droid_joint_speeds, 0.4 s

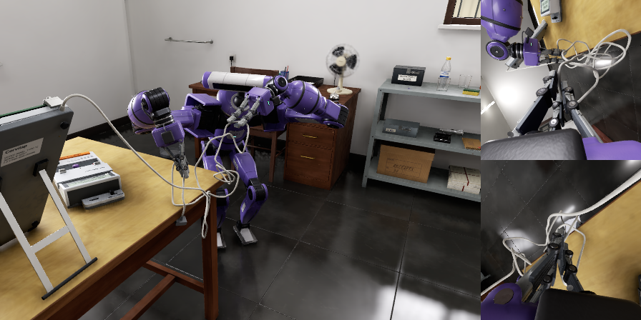R joints 129 85 -52 68 101 -100 26, 758 -358 876, 23 28 -93, -11 -95 -31, 1. L joints 133 61 -47 116 -105 59 125, 646 -139 997, 48 -78 -41, -21 35 -91, 4. Torso joints 105. Camera 1815 -474 1376, -88 26 -40, 28 96 1

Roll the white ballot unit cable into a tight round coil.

[0.11, 0.02, 0.11, -0.04, 0.01, -0.05, 0.03, 1.00, 0.18, -0.13, 0.02, -0.24, 0.10, 0.11, -0.09, 0.95, 0.000]
